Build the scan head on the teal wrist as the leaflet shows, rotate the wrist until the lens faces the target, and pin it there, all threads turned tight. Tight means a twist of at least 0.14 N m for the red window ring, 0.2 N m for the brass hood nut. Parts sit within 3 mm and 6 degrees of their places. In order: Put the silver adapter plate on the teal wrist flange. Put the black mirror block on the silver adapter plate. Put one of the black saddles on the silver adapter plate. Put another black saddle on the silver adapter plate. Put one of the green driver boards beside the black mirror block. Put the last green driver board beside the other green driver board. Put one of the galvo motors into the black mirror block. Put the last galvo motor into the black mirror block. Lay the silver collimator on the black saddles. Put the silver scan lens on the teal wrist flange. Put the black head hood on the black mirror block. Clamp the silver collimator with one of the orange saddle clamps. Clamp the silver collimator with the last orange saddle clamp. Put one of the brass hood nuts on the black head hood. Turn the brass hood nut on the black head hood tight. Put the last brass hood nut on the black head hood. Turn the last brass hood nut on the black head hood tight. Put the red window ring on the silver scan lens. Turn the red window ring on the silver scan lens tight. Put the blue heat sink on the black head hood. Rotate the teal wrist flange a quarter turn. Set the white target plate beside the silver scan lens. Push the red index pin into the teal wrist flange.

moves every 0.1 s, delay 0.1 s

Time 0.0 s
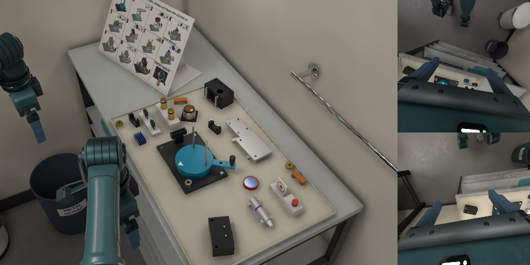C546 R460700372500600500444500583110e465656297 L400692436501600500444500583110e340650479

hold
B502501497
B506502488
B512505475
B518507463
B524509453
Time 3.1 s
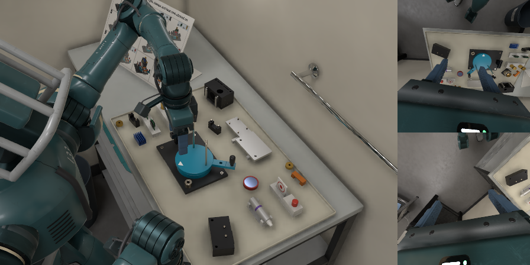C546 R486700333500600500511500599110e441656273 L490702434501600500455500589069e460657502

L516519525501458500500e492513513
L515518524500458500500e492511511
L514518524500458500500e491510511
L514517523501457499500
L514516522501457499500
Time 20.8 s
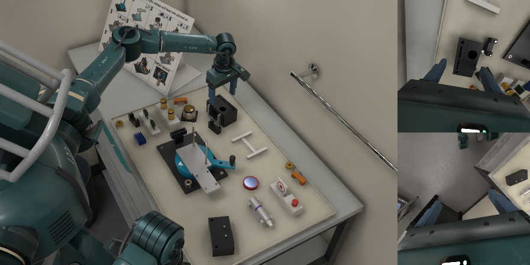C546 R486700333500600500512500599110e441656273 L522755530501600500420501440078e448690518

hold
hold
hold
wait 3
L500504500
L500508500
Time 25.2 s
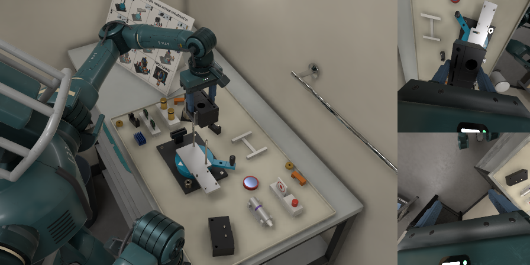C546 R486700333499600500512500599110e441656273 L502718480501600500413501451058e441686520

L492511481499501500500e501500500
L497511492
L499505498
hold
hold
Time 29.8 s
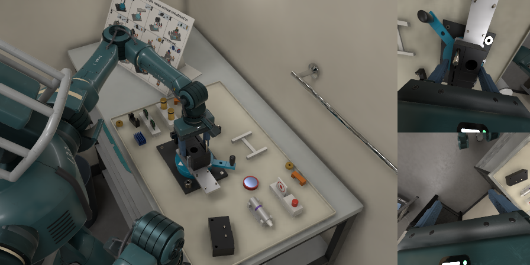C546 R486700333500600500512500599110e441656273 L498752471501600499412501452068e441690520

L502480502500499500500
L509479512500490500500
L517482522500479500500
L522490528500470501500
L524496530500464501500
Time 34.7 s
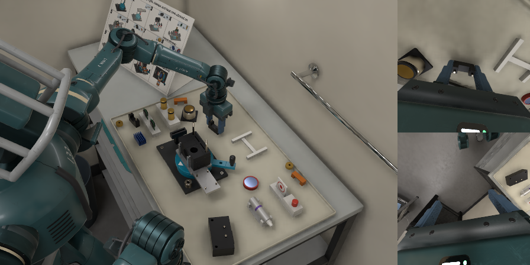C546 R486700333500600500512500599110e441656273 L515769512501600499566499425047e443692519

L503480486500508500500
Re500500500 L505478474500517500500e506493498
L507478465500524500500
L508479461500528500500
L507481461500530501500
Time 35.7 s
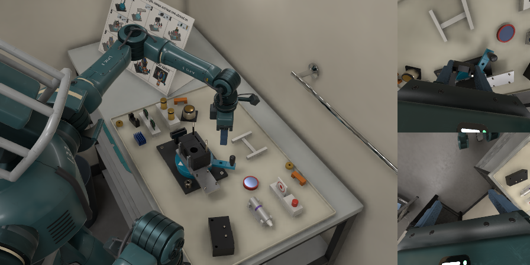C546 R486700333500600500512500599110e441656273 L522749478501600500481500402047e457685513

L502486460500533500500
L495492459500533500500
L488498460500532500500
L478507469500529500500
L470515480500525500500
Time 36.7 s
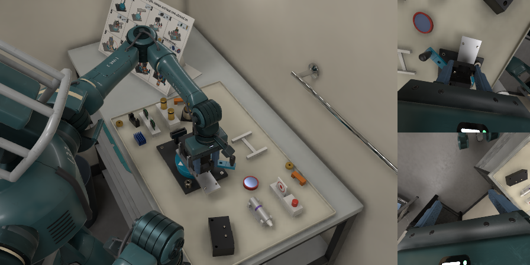C546 R486700333500600500512500599110e441656273 L505753453501600500412500452047e460685511

hold
L500500500
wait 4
L500501500
L499503501
L499505501
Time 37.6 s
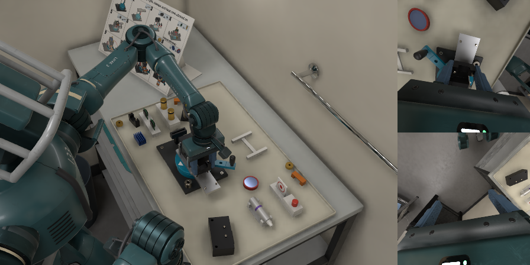C546 R486700333500600500512500599110e441656273 L505754453500600500412500452047e459685512

L500505501
L500504500
L500504500501501500500
L500504500
L500504500500500500500
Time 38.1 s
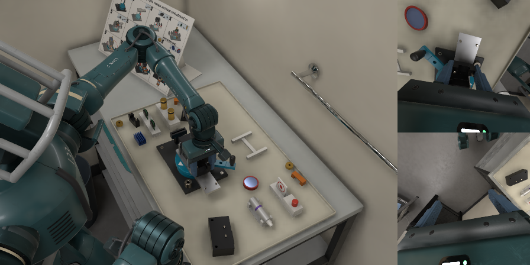C546 R486700333500600500512500599110e441656273 L504757453500600501412501453047e460686511

L500504500
L500504500
L500504500
L500505500
L500506500
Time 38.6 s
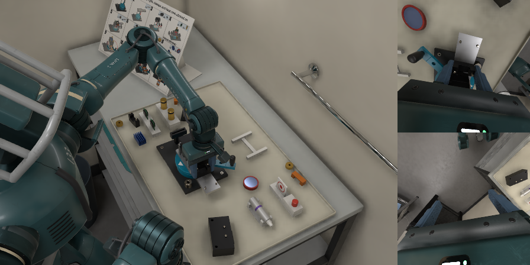C546 R486700333500600500511500599110e441656273 L504758453500600500412500452047e460686511

L501500500
L500500500
hold
hold
hold
hold
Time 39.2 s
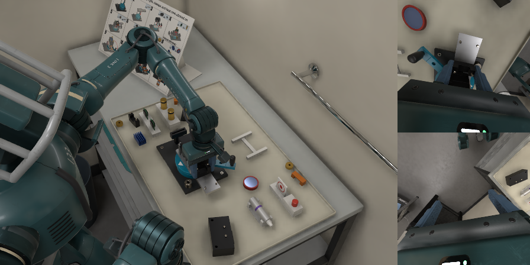C546 R486700333500600500512500599110e441656273 L504758453500600500412500452047e460686511

hold
L501501500500500500511
hold
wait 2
L500499500
L500495500
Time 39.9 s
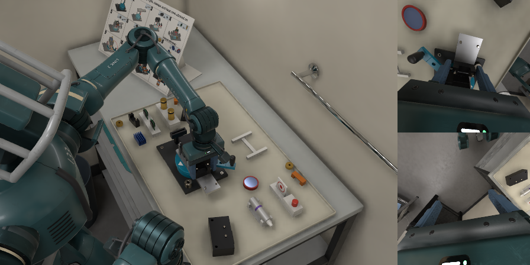C546 R486700333500600500512500599110e441656273 L505758453500600500412500452058e460686511

L500489500
L500482500
L500475500
L500466500
L499459501500499500500
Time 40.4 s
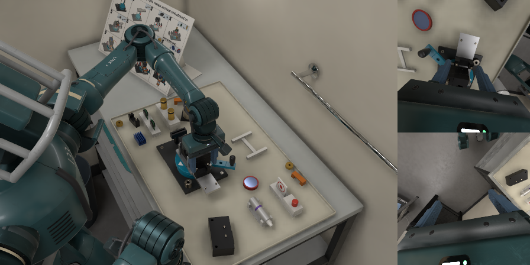C546 R486700333500600500512500599110e441656273 L505747453501600500412501452058e458684512

L498449503500495500500
L495442506500490500510e492483501
L491443511500485500500
L485450518500481501500
L476468528500477501500
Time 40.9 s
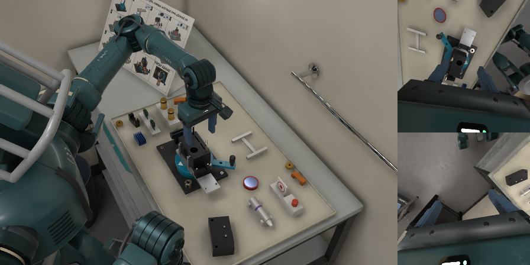C546 R486700332500600500512500599110e441656273 L500718458501600500424500435068e452678514

L468487536501475501500
L466507538501474501500
L467522537500473500500
L468530536500473500500
L469531535500473501500
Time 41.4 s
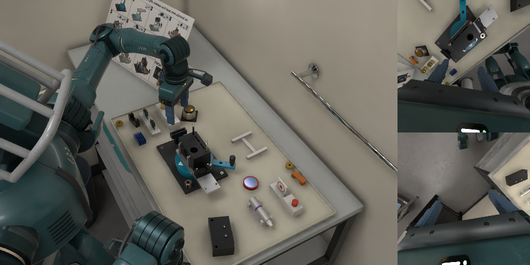C546 R486700333500600500512500599110e441656273 L483722478501600499464500407068e428694523

L469531534501472501500
L469531533501472500500e443522494
L469531534500473500500e439508490
L469530535500473501500e440495487
L469530535501474500500e444488483
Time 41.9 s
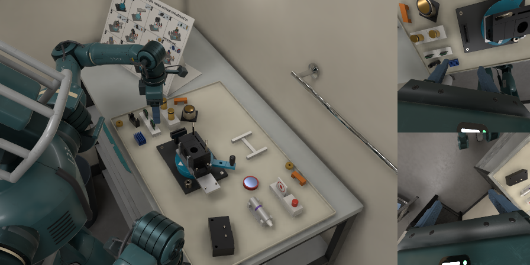C546 R486700333500600500512500599110e441656273 L466740497500600499517499401068e396703519

L469531536501475500500
L469531535500477500500
L470530534500479500500
L473525529501483500500e474504482
L478520523501488500500e483506486
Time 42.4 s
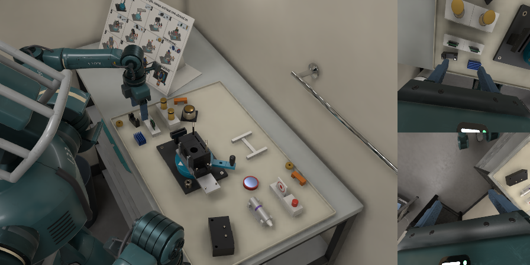C546 R486700333500600500512500599110e441656273 L449756515501600500555499417068e374702508

L486514516500493500500
L492509510500496500500
L496504504
L499501501
hold
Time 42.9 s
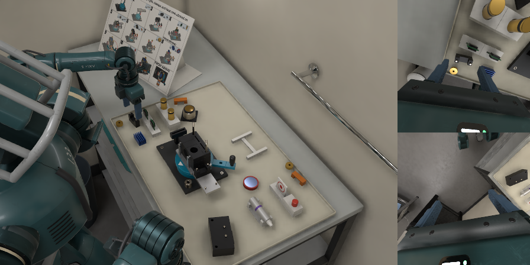C546 R486700333500600500512500599110e441656273 L445760520501600500561499421068e371703505

hold
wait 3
L500504500
L501509500
L501515500
L500519500500500499500
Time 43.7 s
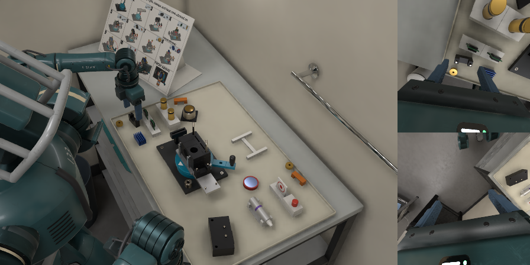C546 R486700333500600500512500599110e441656273 L445763520501600500561500421068e371703506

L500519501
L500516500e502492503
L500511500e503489504
L500506500e502496502
L500503500
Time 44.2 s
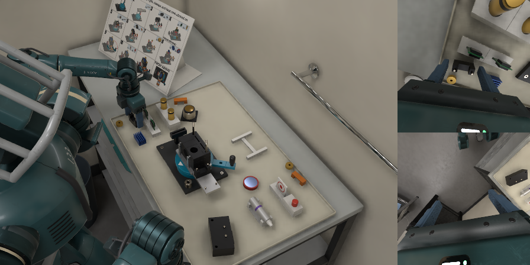C546 R486700333500600500512500599110e441656273 L445772520501600500561499421068e372701507

hold
hold
L500500500500500500460
L500500500500500500460
L500500500500500500460
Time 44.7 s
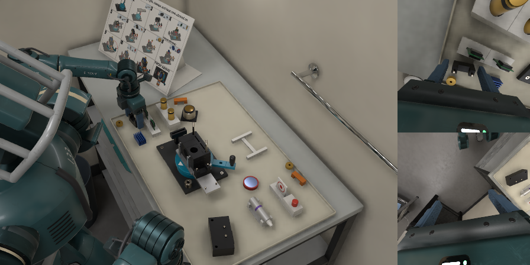C546 R486700333500600500512500599110e441656273 L445772520501600500561499421060e372701507

L500500500500500500460
L500500500500500500460
L500500500500500500490
L500500500500500500490
L500500500500500500490
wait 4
L500494500
L500487499
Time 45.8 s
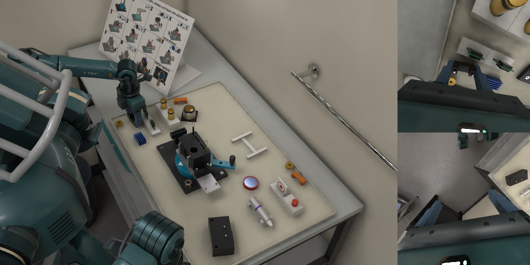C546 R486700333500600500512500599110e441656273 L445772520501600500561499421048e372701507

L501480496500501500500
L505476491500503500500e502497501
L512473478500509501500e508498506
L519473464499516500500e514498510
L523479456500520500500e521496515
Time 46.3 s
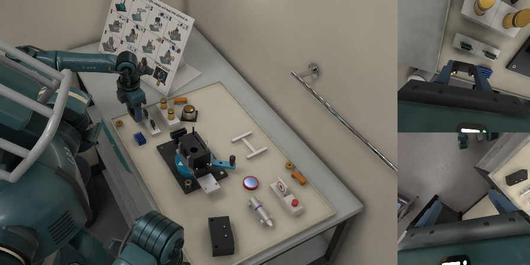C546 R486700333500600500512500599110e441656273 L449759513501600500553499415048e374699509

L524486454500522500500e529498518
L524491453499523501500
L526493453499525500500
L527494455500526500500
L529494456500526500500
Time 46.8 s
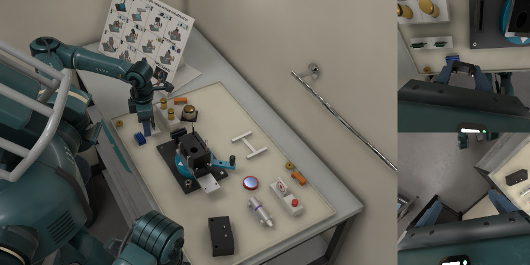C546 R486700333500600500512500599110e441656273 L462753488501600500511500401048e397696520

L529495456499526500500
L527495455499526500500
L522495452499526500500
L519495451499526500500
L520495452500526499500
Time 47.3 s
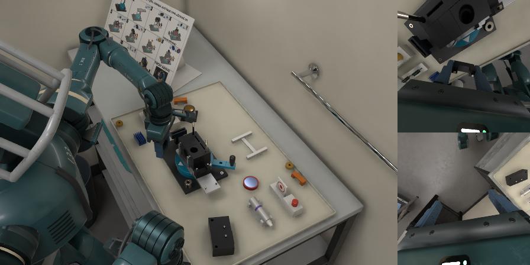C546 R486700333500600500512500599110e441656273 L476750463500600500462500407048e434692522

L524495453500526500500
L530497455499525500500e562489473
L536501461499524500500
L543505474500522499500
L546510489500519499500
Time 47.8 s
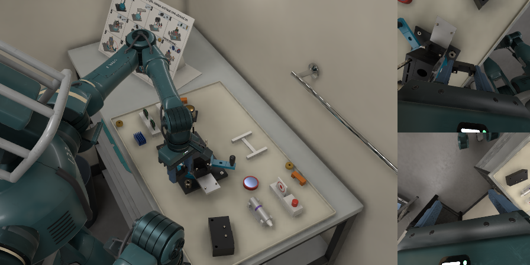C546 R486700332500600500512500599110e441656273 L493748439500600500424500435048e466688507

L541512502499515499500
L531512511499510499500
L520509513500505499500
L512505509
L506502505
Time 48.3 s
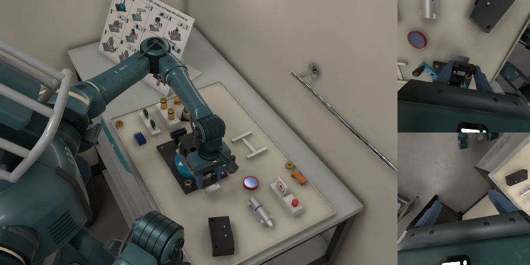C546 R486700333500600500511500599110e441656273 L510754441501600500412501452048e470691504

L502501502500500500500
hold
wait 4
L500501500
L499503500501500500500
L499504500
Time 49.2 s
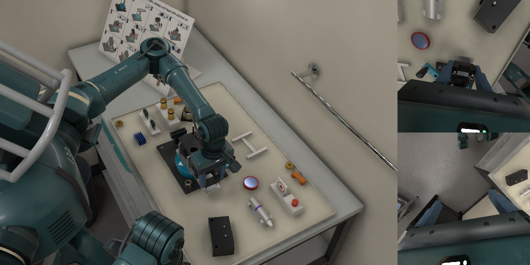C546 R486700333500600500512500599110e441656273 L511755442501600500412501452048e470691504

L500504500
L500504500
L500504500
L500505499
L500505500
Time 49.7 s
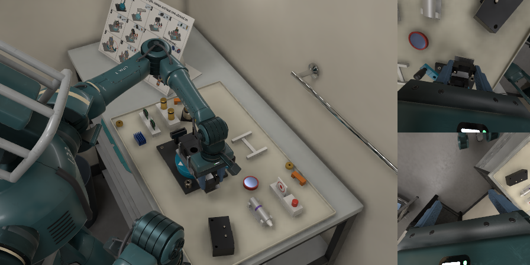C546 R486700333500600500512500599110e441656273 L510757442501600501412501452048e470692504

L500504500
L499504500
L499504499e501499500
L499505499e501499500
L499506500e501501500
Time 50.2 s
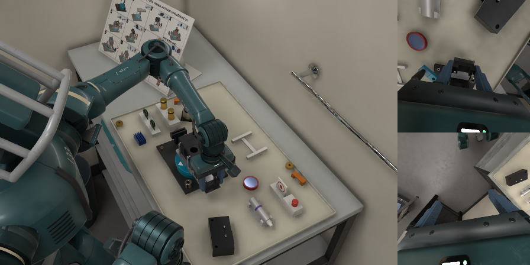C546 R486700333500600500511500599110e441656273 L510759442501600501412501452048e470692504

L500500500
hold
hold
hold
hold
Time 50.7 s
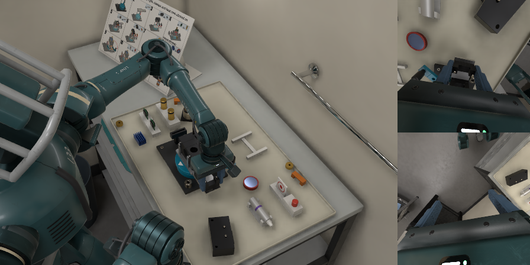C546 R486700333500600500512500599110e441656273 L511759442501600501412501452048e470692504

hold
L500500499500500500510
hold
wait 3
L499497501
L499493501
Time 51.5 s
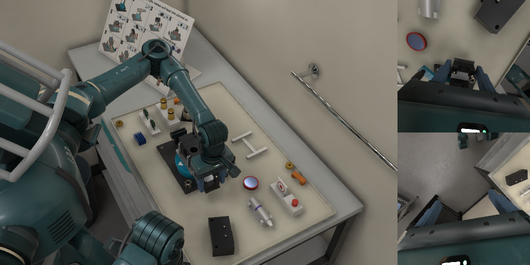C546 R486700333500600500512500599110e441656273 L510758442501600501412501452058e470691504

L500485500
L501478500
L500469501
L498462503
L492457512
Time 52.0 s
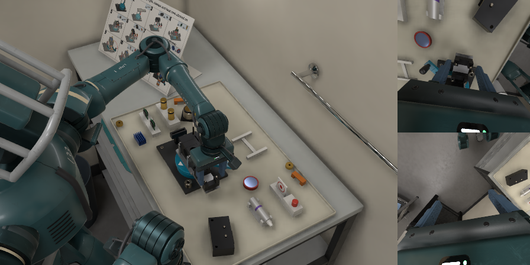C546 R486700333500600500512500599110e441656273 L510746442501600501412501452058e469687505

L484454524500500501472
L475464536
L467483547
L463500552
L462511554
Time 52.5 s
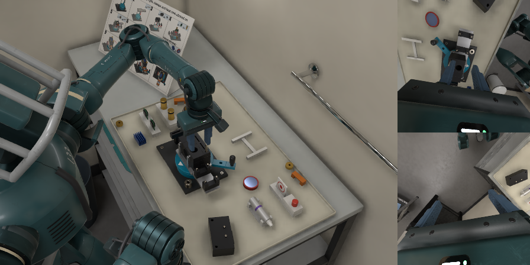C546 R486700332500600500512500599110e441656273 L500730457501600500412501452035e453686515

L462517554
L462518554
L462519553e429517501
L462520553e431518494
L464523550e438516488
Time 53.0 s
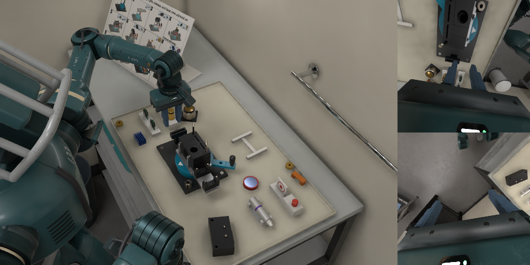C546 R486700333500600500512500599110e441656273 L477739489501600500412501452030e407698522

L466527548
L473531539
L481532527501500500500
L489526515e485504493
L495518507e494503497
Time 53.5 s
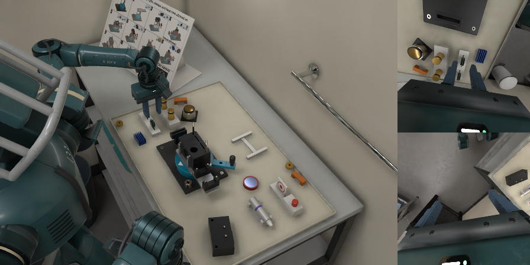C546 R486700333499600500512500599110e441656273 L462755510500600500412500452030e387701515

L499510502
L500504500
hold
hold
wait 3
L500504501
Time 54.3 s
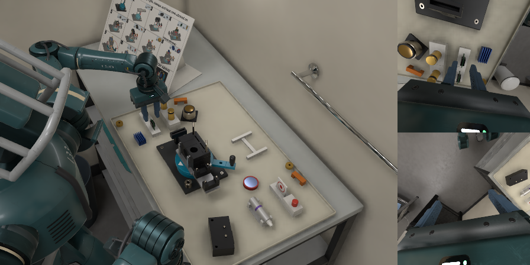C546 R486700333500600500512500599110e441656273 L462758511500600501412501452030e386701515

L501508501499500500500
L501513501
L500516501499500499500
L499516500
L499513500e502502500
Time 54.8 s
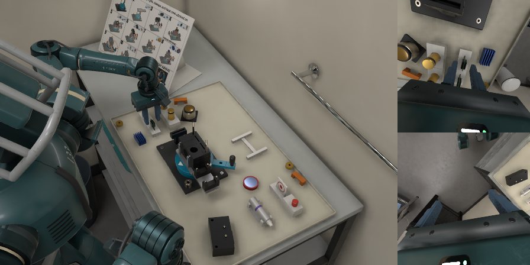C546 R486700333500600500511500599110e441656273 L462765511501600499412501452030e387700516

L500509500e501504500
L501505500
L500502500
hold
hold
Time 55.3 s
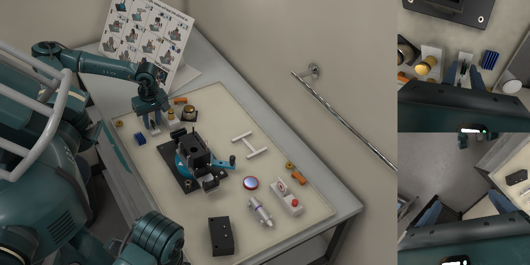C546 R486700333500600500512500599110e441656273 L462768511501600500412501452030e387701516

L500500500500500500470
hold
hold
hold
hold
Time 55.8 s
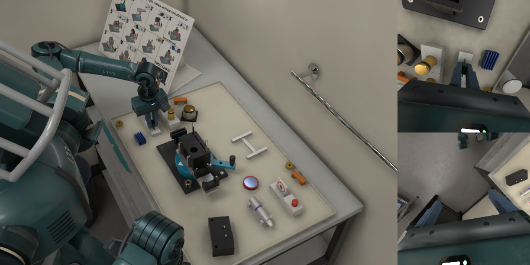C546 R486700333500600500512500599110e441656273 L462768511501600500412501452010e387701516

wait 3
L500499500
L500497500
L500490500
L501481498
L507465490e507498503
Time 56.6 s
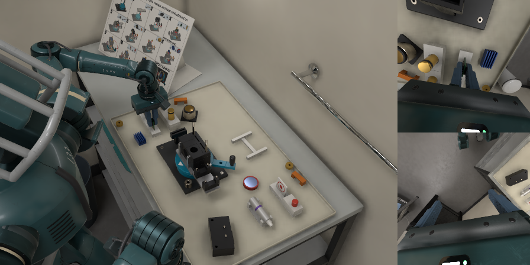C546 R486700333500600500512500599110e441656273 L462763511501600500412501452010e387701515

L515453479e518501507
L524455465500500501500
L531463454
L536470448
L538475447500500500500
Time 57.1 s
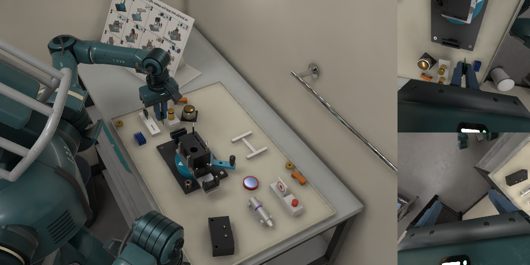C546 R486700333500600500512500599110e441656273 L476741491501600500412501452010e408697522

L540481452
L542488461500500500500
L540499478
L534508495
L523510505
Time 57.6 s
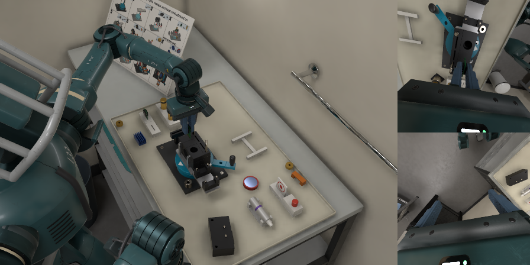C546 R486700332500600500512500599110e441656273 L497737475500600501412500452010e438690521

L512508508
L505505505
L501502502
hold
hold
hold
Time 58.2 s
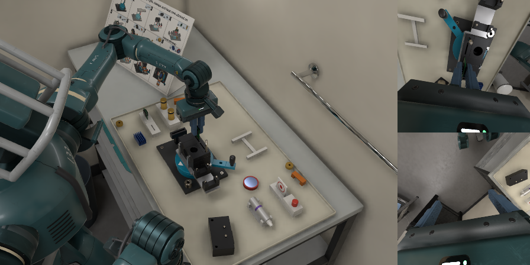C546 R486700333500600500512500599110e441656273 L500740477501600500412501452010e439690521

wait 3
L500502501499500500500
L500504501
L500505501
L500505500
L500505500
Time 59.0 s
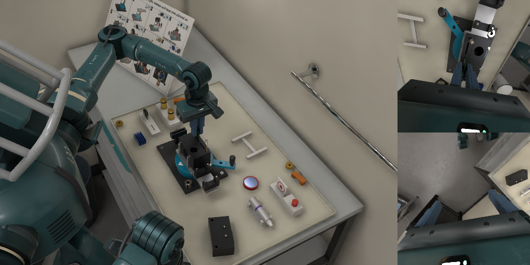C546 R486700333500600500512500599110e441656273 L500741477500600500412500452010e438691521

L500505500
L500504500
L500504500
L500505499
L500505499
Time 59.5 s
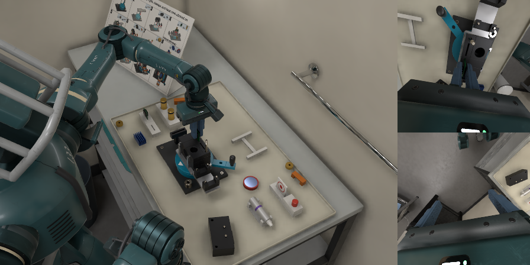C546 R486700333500600500512500599110e441656273 L500744477500600500412500452010e438691521

L500505500
L500505500499500500500
L500505500
L500500500500500500500
hold
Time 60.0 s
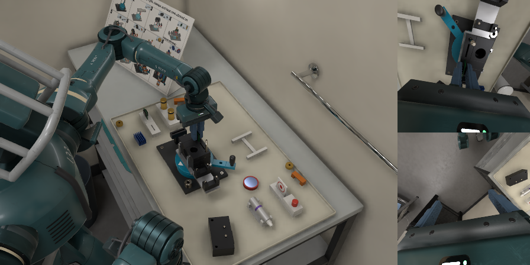C546 R486700332500600500512500599110e441656273 L500745477501600499412500452010e438691521

hold
hold
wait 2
L500500500500500500511
hold
hold
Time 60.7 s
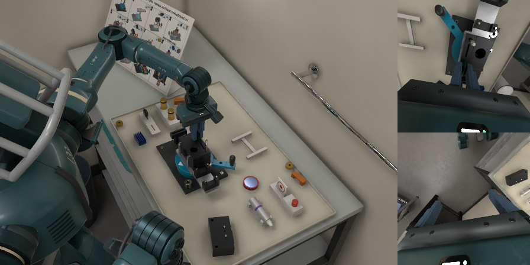C546 R486700333500600500512500599110e441656273 L500745477501600499412500452020e438691521

hold
L500499500
L500496500
L500492500
L500486500
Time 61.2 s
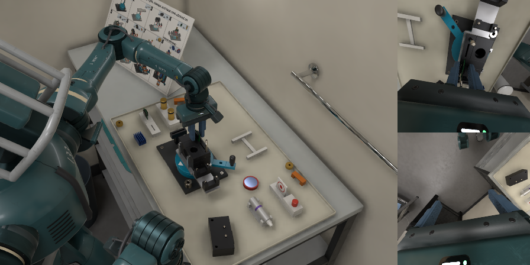C546 R486700333500600500512500599110e441656273 L500744477501600499412500452021e438691521

L499478501
L493469508
L485467517
L471484530
L461505541500500500508
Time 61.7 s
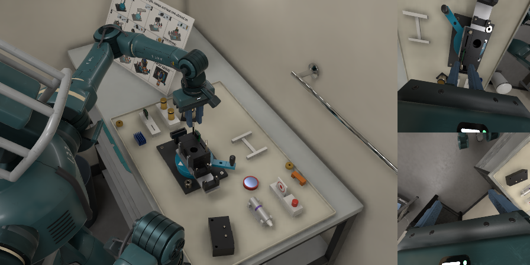C546 R486700332500600500512500599110e441656273 L495730482501600499412501452021e429692523

L458520544e436514501
L458528543500500501500e440514495
L460531541e441512491
L461532541e445507487
L462530540e451507484
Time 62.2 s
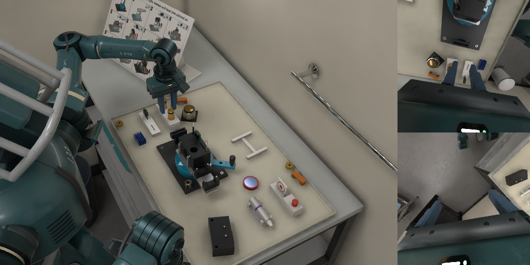C546 R486700333500600500512500599110e441656273 L472744506501600499412500452029e396698519

L464528537
L470524531
L476519524
L484512516
L491507510
